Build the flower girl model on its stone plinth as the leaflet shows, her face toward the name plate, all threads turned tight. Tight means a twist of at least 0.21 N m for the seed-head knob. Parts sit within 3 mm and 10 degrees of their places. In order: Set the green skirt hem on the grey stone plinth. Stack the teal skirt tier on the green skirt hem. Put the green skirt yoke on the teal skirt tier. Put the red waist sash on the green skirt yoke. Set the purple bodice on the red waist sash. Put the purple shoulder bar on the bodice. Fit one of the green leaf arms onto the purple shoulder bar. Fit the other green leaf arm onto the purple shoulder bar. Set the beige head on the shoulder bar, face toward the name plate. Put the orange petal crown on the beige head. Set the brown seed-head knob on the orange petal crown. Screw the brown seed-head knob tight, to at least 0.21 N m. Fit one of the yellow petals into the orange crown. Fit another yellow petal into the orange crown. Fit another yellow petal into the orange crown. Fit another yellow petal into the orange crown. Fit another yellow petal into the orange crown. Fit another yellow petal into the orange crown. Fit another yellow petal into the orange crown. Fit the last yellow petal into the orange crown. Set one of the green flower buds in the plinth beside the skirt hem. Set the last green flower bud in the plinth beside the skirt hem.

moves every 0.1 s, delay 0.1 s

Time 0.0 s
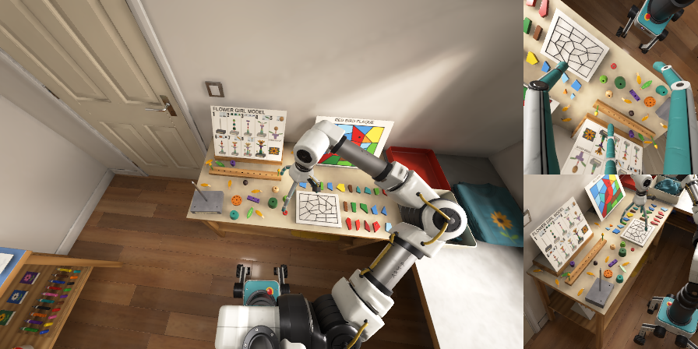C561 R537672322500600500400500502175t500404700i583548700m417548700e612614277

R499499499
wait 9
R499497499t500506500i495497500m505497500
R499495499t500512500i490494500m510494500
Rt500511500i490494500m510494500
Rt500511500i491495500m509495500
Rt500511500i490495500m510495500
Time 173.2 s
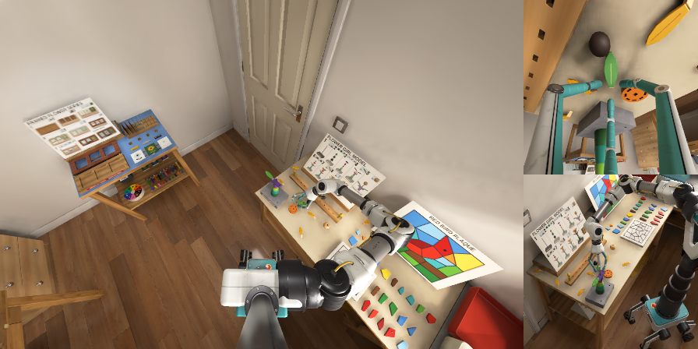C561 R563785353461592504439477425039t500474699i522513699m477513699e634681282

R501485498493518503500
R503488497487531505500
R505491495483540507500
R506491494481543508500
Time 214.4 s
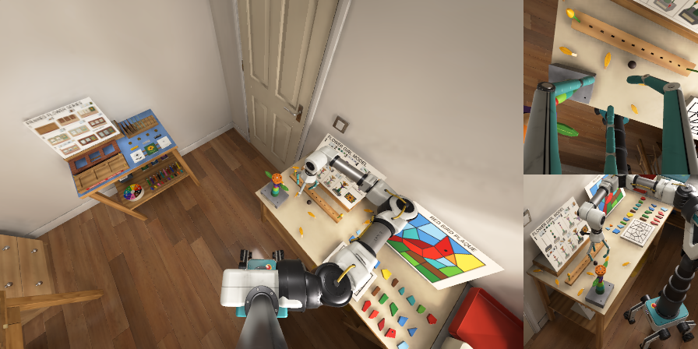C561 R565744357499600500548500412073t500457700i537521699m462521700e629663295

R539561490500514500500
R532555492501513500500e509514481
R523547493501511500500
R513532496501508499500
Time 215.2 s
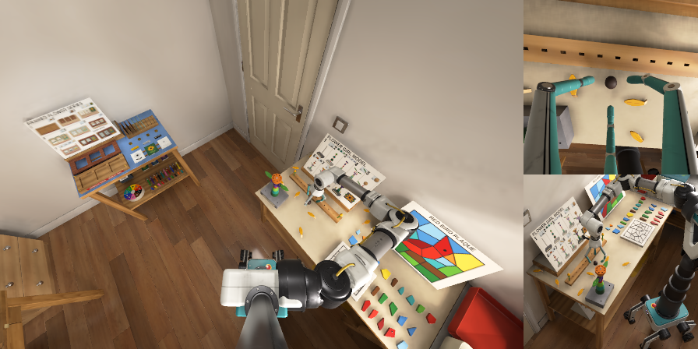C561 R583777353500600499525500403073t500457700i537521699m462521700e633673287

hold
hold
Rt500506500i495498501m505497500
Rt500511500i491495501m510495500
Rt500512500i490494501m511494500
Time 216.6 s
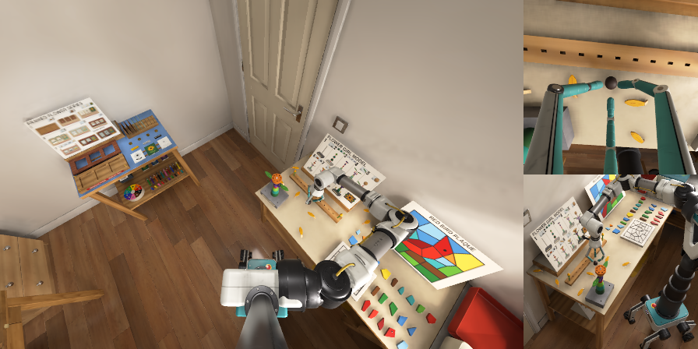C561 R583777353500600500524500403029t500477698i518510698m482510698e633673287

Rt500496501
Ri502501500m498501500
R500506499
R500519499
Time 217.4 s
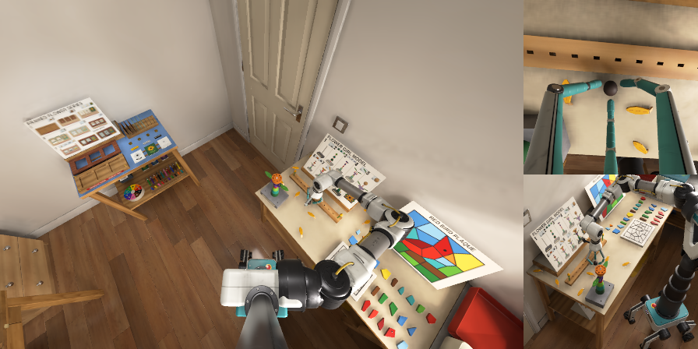C561 R584785353500600500524500403042t500473700i524514700m476514700e632676287

hold
R499499499
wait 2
Rt500506500i495497500m505497500
Rt500511500i491495500m509495500
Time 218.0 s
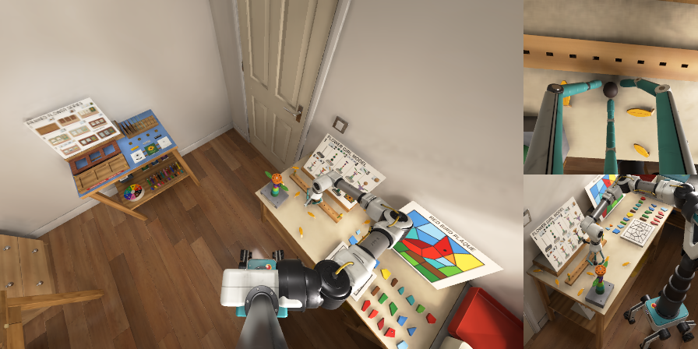C561 R584787353500600501524501403042t500473700i524514700m476514700e632677287

Rt500505499i494497499m506497499
Rt500501500i499499500m501500500
Rt500503499i497498499m503498499
Rt500508499i492495498m508495498
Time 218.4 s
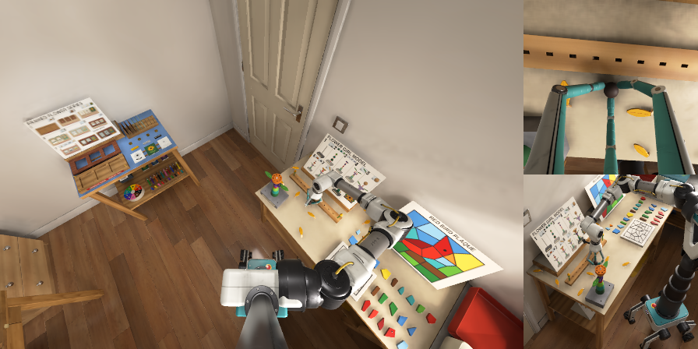C561 R584787353500600501524501403028t500480699i518510699m482510699e632677287

Rt500511497i486492496m513492496
Rt500511497i485492495m514492495
hold
hold
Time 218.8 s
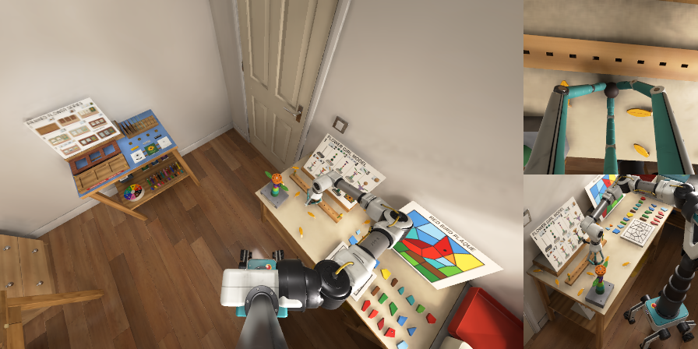C561 R584787353500600501524501403023t500483699i516510699m484509699e632677287

R498489499500495500500i486491495m514493495
R498478500500488500500
R495464501500474500500
R490455501500460500500
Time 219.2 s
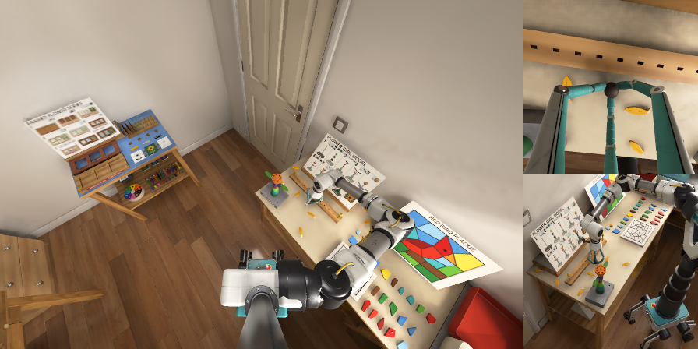C561 R583782353500600501532501405023t500483699i516509699m484509699e632676287

R484450502499451500500e502481503
R480448503499448499500e499479508
R476448504500448499500
R472449505500448500500
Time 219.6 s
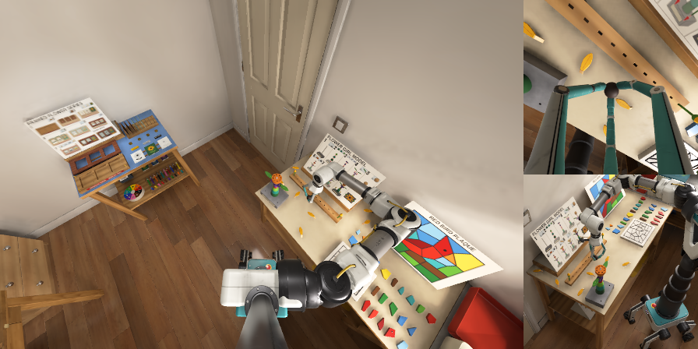C561 R578765354500600500580500439023t500483699i516509699m484509699e633669288

R469450506500448500500
R467450506499447500500
R465452507500447499500
R463453507500448500500m514494496
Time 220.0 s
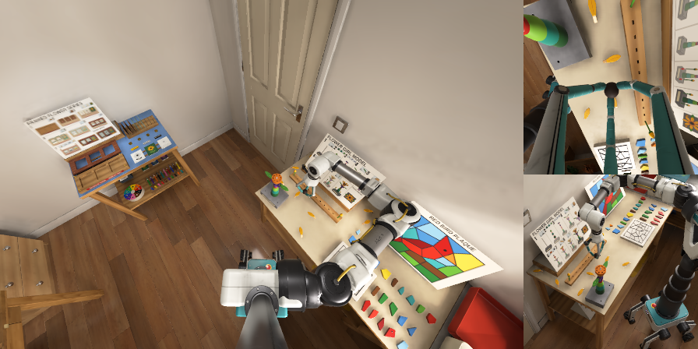C561 R567747357500600500600500500023t500483699i516509699m484509699e630664293

R462455507500448500500
R460455507500448500500e479483525
R459457507500447499500e478481525
R459459507500447499500
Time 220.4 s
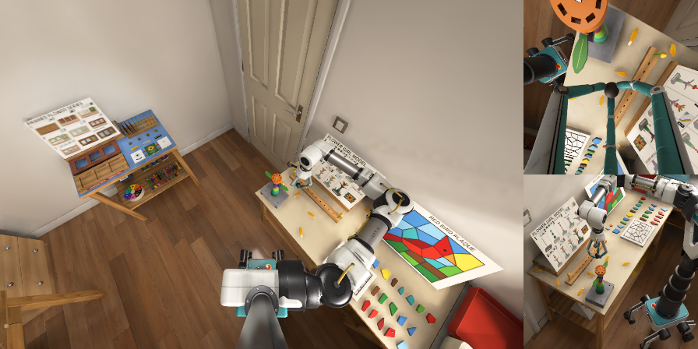C561 R554732360500600500580500560023t500483699i517509699m484510699e624659302

R459462508500448500500
R459464508499448500500
R459468508500448500500
R460472507500448500500
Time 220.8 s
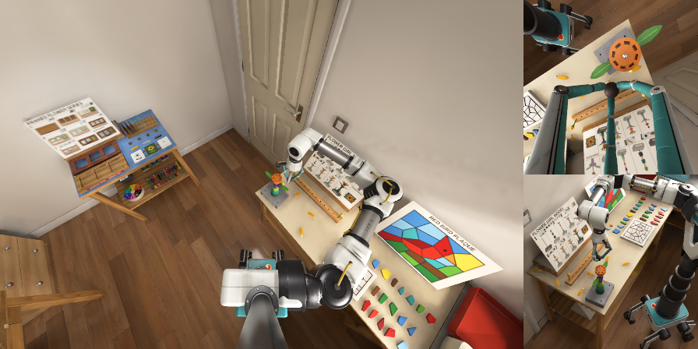C561 R540718363500600500527500596023t500483699i517509699m484510699e614652312

R463479507500448500500
R467486506500448500500e475492516
R474496504500454500500
R483504502501462500500
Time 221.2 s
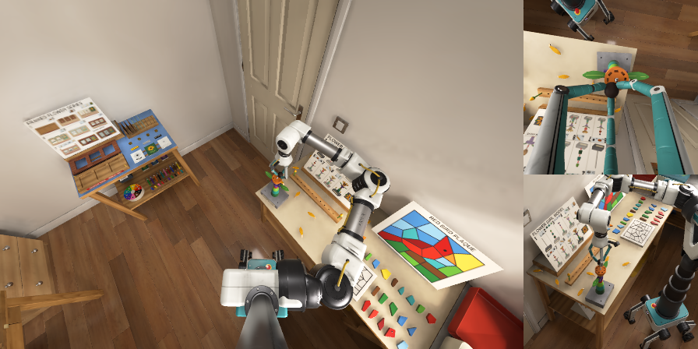C561 R528712365500600500464500593023t500483699i517509699m484510699e604649319

R491509500501474500500i486493495
R496509500500485500500
R498506499
R499502499
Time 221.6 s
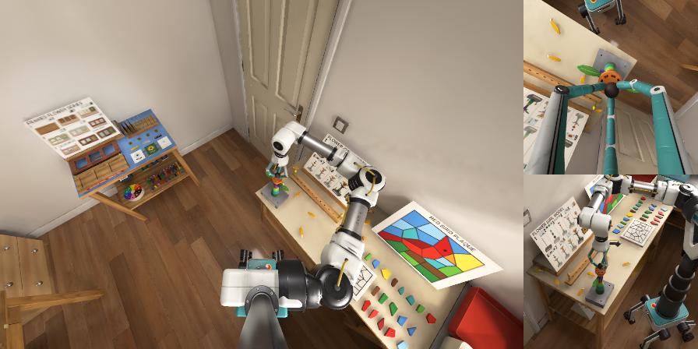C561 R525715366500600500437500578023t500483699i517510699m484510699e601650321

hold
hold
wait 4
R500502498
R501505498
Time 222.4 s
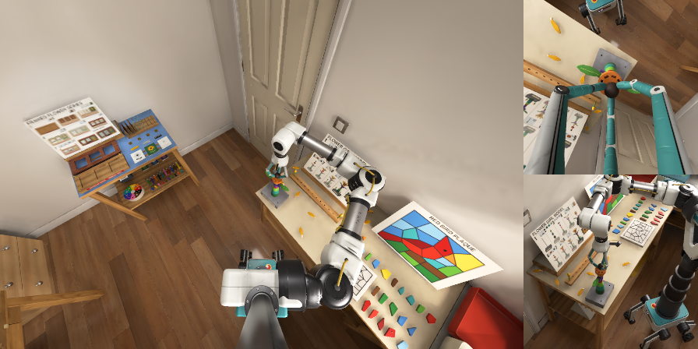C561 R525715366500600500437500578023t500483699i517510699m484510699e601650321

R501506498
R500504498
R499503498
R499503499
